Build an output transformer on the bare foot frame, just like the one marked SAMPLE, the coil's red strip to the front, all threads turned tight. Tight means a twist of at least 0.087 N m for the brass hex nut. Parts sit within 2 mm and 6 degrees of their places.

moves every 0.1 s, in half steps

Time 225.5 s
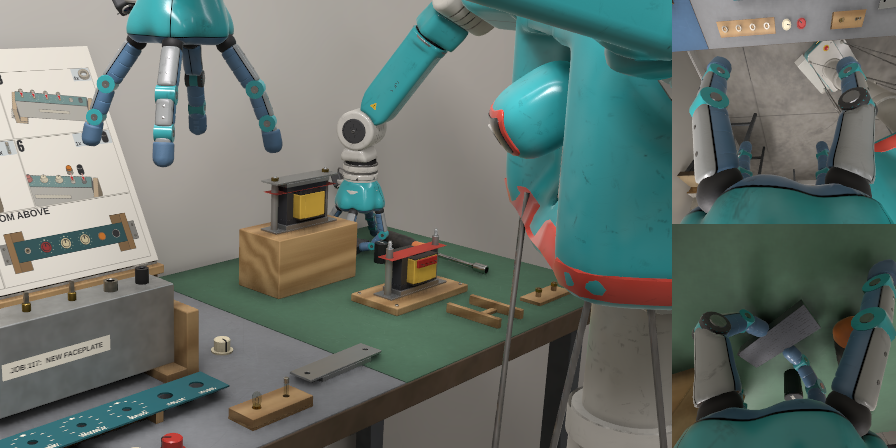C515 R512616655500600500594500467024t500471612i592500612m500508610r408500612e551507630 L469532445499600500503500600127t500573623i573500623m500427623r427500623e500489379

Rt500510495i495500504r505500504
Ri495500504m500486489r506500504
Ri494500504r506500504
R503494500i494500504r506500504
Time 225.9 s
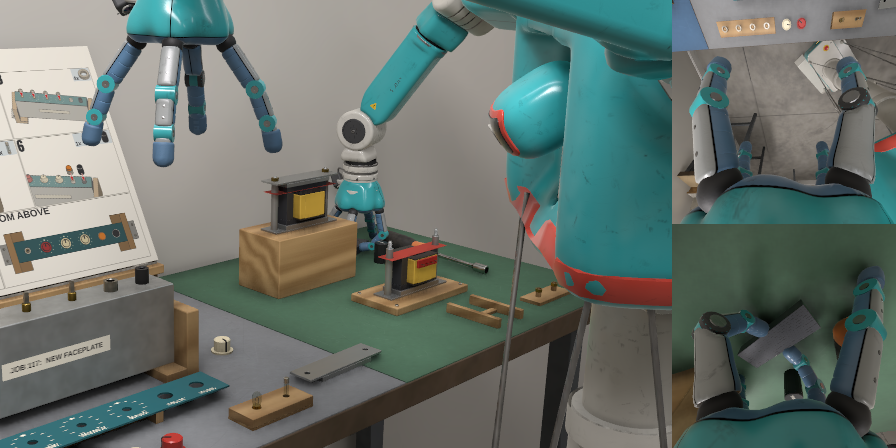C515 R512616655500600500594500467023t500471611i588500616m500508610r413500616e551507630 L469532445499600500503500600127t500573623i573500623m500427623r427500623e500489379

R503486500i495500503r506500503
R501476501i495500503r506500503
R500462500r506500503
R500448500
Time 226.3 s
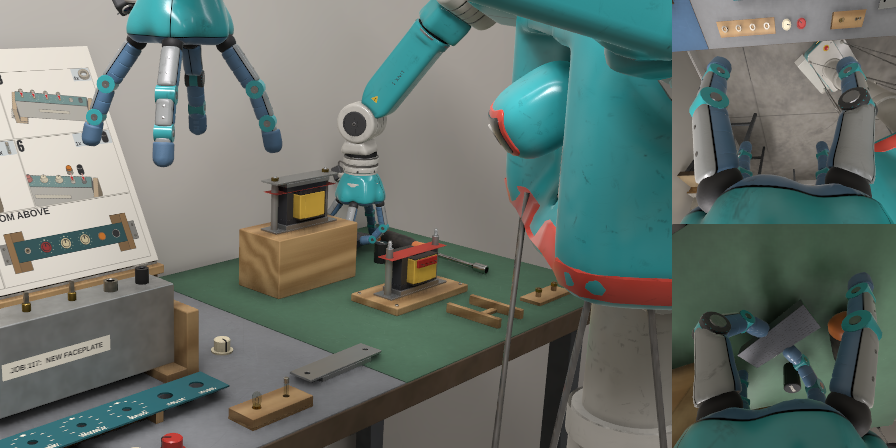C515 R512612655500600500594500467023t500471611i581500620m500508611r421500620e553504630 L469532445499600500503500600127t500573623i573500623m500427623r427500623e500489379

R501430499i498500501r504500502
R501416499
R504412487500502500500
R511418472500506500500
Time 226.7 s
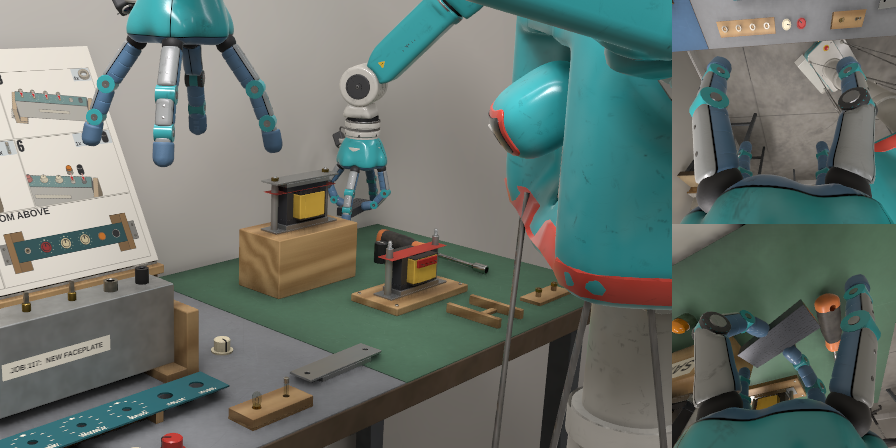C515 R512596654500600500594500466023t500471611i579500620m500508611r424500621e561494631 L469532445499600500503500600127t500573623i573500623m500427623r427500623e500489379

R520432449499510501500i498500501
R526446429499512501500
R530462417500514500500
R534474410500514500500
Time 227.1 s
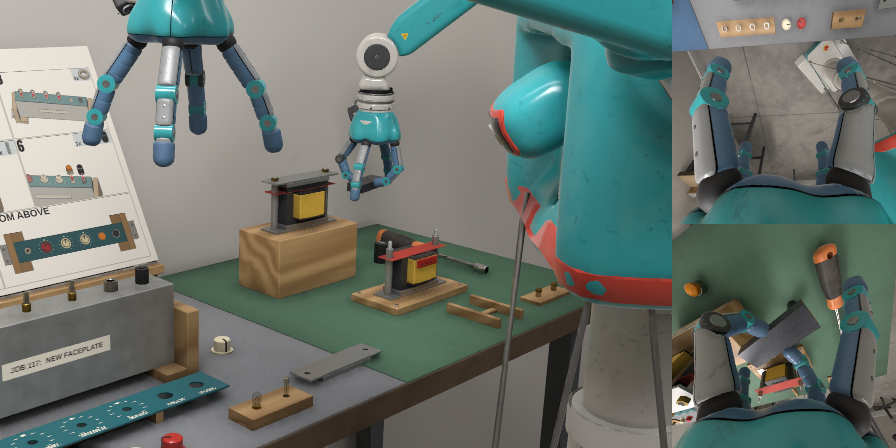C515 R516585642500600500591500459023t500471611i578500621m500508611r424500621e574487630 L469532445499600500503500600127t500573623i573500623m500427623r427500623e500489379

R536484405499516501500
R537490404499516501500
R534496407500516500500
R534500410499516499500
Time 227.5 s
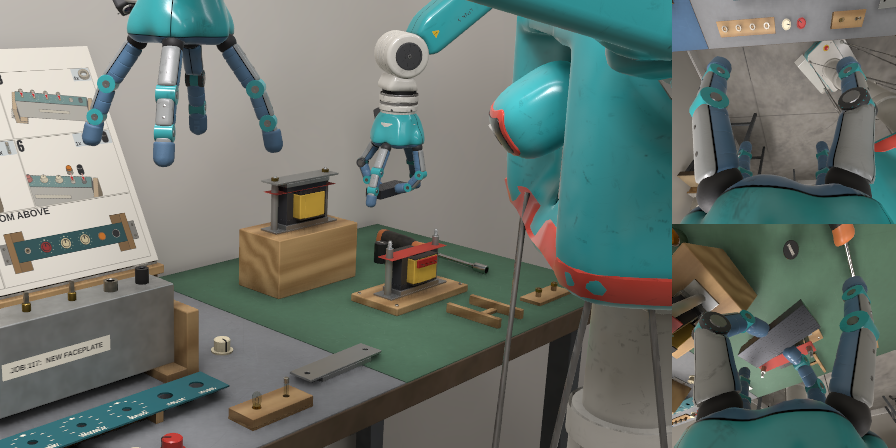C515 R525583619500600501585501448023t500471611i578500621m500508611r424500621e581484629 L469532445499600500503500600127t500573623i573500623m500427623r427500623e500489379

R533508414497514500500
R531516421499514501500
R527526434500512500500
R521534448499508499500
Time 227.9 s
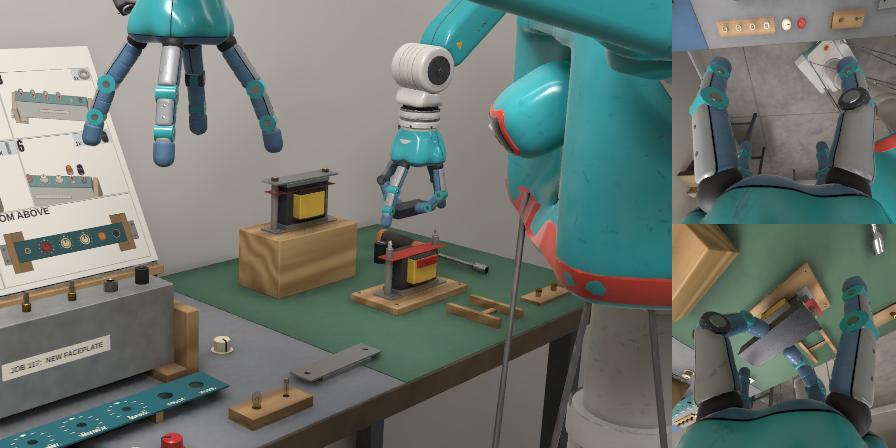C515 R532587602500600501580500440023t500471611i578500621m500508611r424500621e578485629 L469532445499600500503500600127t500573623i573500623m500427623r427500623e500489379

R513536468497506500500
R507532484
R504518493
hold
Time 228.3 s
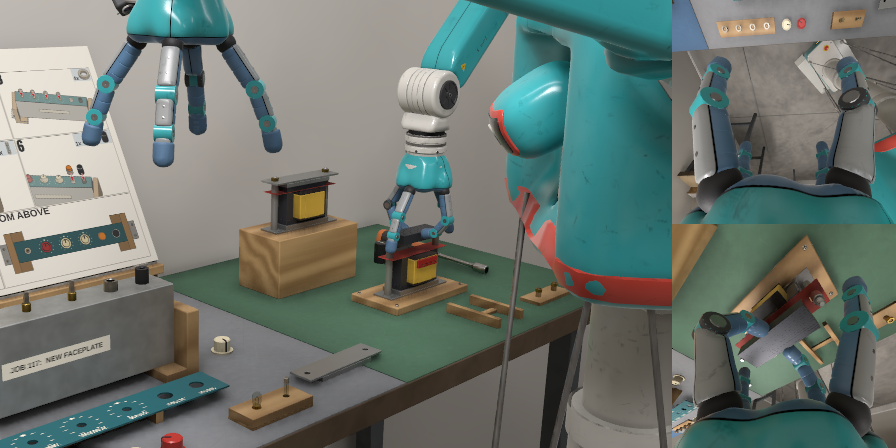C515 R533594597500600500578500438023t500471611i578500621m500508611r424500621e572489631 L469532445499600500503500600127t500573623i573500623m500427623r427500623e500489379

hold
hold
R501496501
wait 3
R499502501501500496500
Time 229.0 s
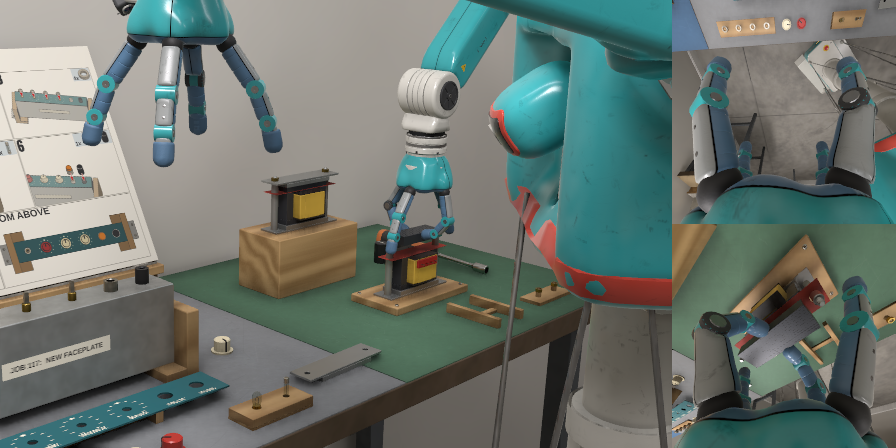C515 R533594597501600500578499437023t500471611i578500621m500508611r424500621e572489631 L469532445499600500503500600127t500573623i573500623m500427623r427500623e500489379

R497508503501500493500
R497510503500500494500
R500510500
R501510499
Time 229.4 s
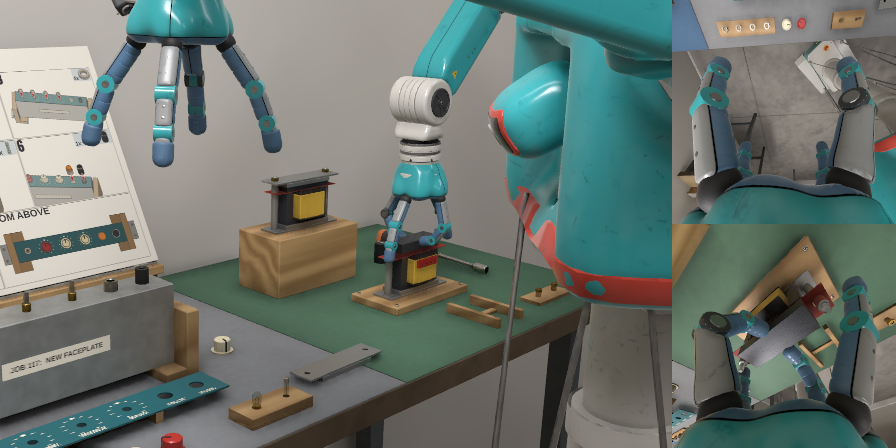C515 R533597598504600500578497438023t500471611i578500621m500508611r424500621e569491631 L469532445499600500503500600127t500573623i573500623m500427623r427500623e500489379

R503508500
R503504500
hold
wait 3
R500492500
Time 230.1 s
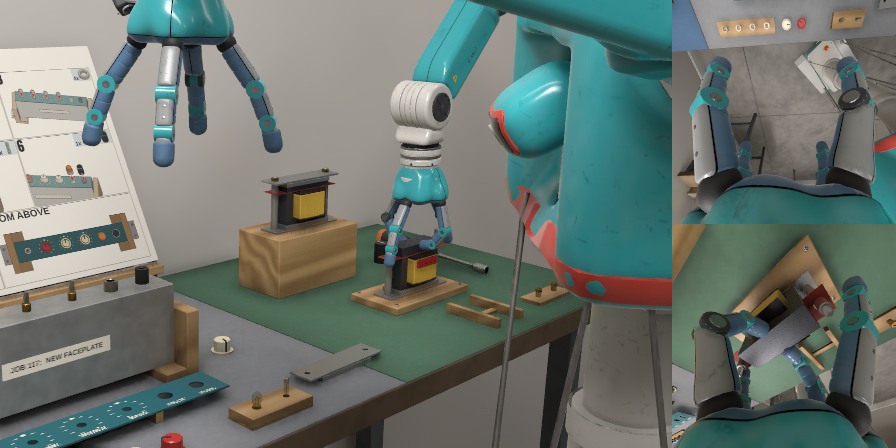C515 R533598598504600500578497437023t500471611i578500621m500508611r424500621e568492631 L469532445499600500503500600127t500573623i573500623m500427623r427500623e500489379

R500486500
hold
hold
hold
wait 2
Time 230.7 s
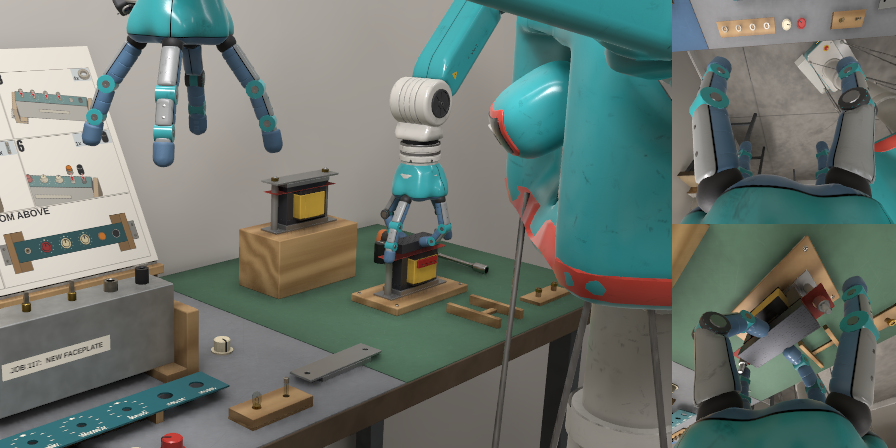C515 R533597598504600500578497438023t500471611i578500621m500508611r424500621e568491631 L469532445499600500503500600127t500573623i573500623m500427623r427500623e500489379

R501502499
R503506497500502500500t500510494m500487489
R503504500
hold
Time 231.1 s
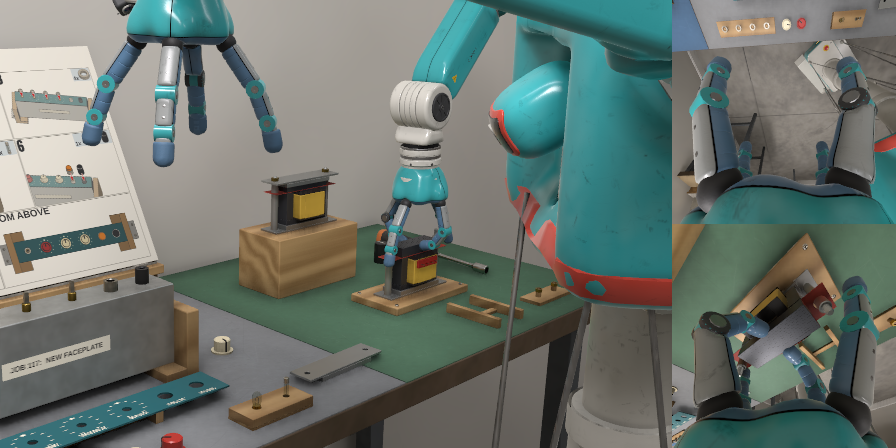C515 R533598598504600500577497437023t500471611i578500621m500508611r424500621e567492631 L469532445499600500503500600127t500573623i573500623m500427623r427500623e500489379

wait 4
R501496499t500507497m500491494
Rt500505497i499500500m500494496
Rt500503498m500496498
Rt500502499m500498499
Rt500501499i502500499m500499499r497500499
R500498500i503500499m500499499
Rt500501500i501500500m500499500r499500500
Rt500500501i498500501m500500499r502500501
Rt500499502m500502500
Rt500497504m500503500
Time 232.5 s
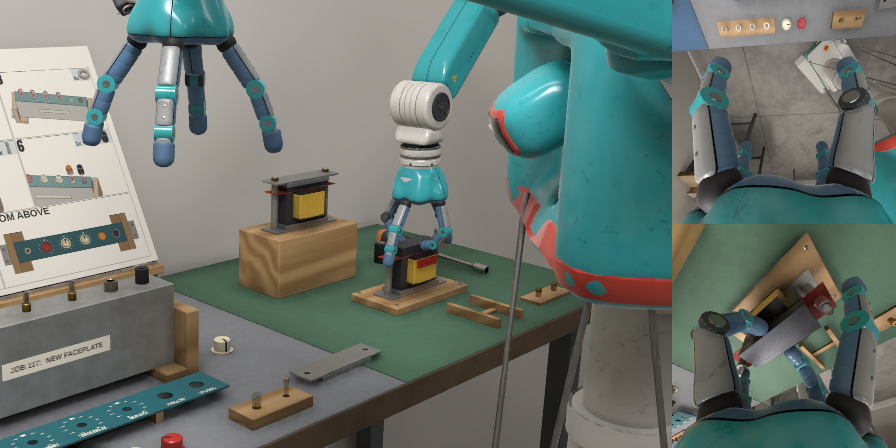C515 R533598598504600500577497437028t500469613i577500622m500510611r423500621e567492631 L469532445499600500503500600127t500573623i573500623m500427623r427500623e500489379

Rt500496505m500504500
Rt500488509i510500495m500519499r491500495
Rt500489508i514500492m500524504r488500493
Rt500492505i514500491r486500491
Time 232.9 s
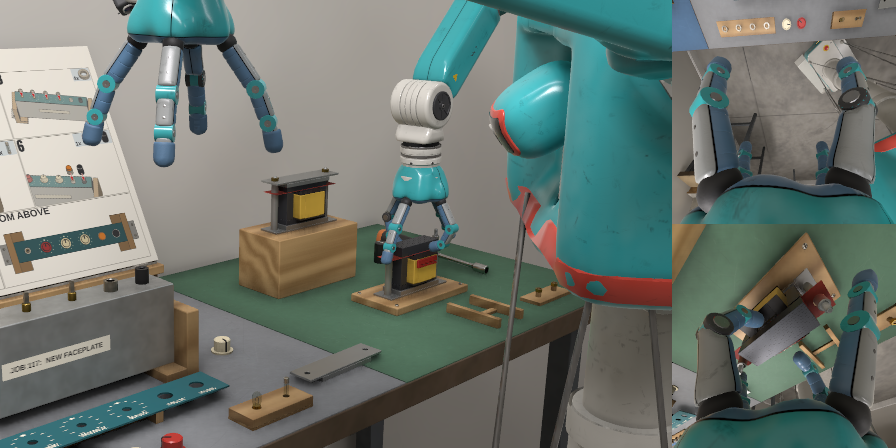C515 R533598597504600500577497437052t500463620i587500616m500528613r415500617e568492631 L470532445499600500503500600127t500573623i573500623m500427623r427500623e500489379

Ri509500493r489500492
Rt500493501i507500494m500504501r492500494
Ri503500497r494500496
Rt500494500i503500497
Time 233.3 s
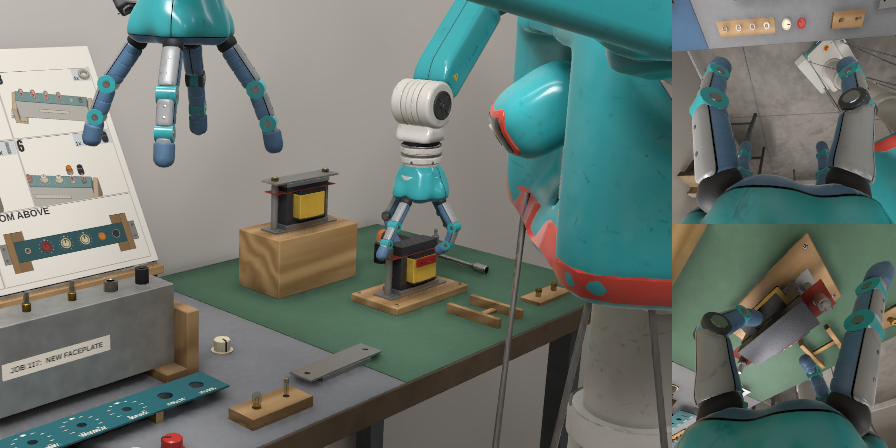C515 R533598597504600500577497437060t500461621i592500613m500535615r404500609e568492631 L469532445499600500503500600127t500573623i573500623m500427623r427500623e500489379

Rt500497499i504500496
hold
Rr499500499
Rr498500498
R501498501t500497501
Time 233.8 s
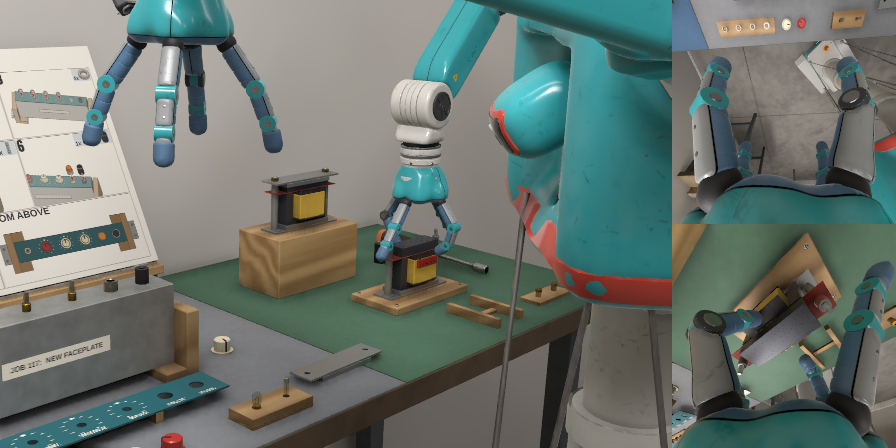C515 R533598597504600500578497437060t500461619i592500612m500535615r405500610e568492631 L469532445499600500503500600127t500573623i573500623m500427623r427500623e500489379

R501482501t500497502
R500464497
R493454482t500500502
R483458460t500502499
